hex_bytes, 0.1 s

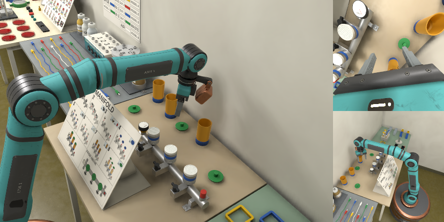R 89 739 999, -14 99 0, 14 2 99, 74. Base. Camera 901, 3 61 80, 100 -5 0

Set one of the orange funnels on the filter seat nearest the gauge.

8A593381D7F37B895B542800800800
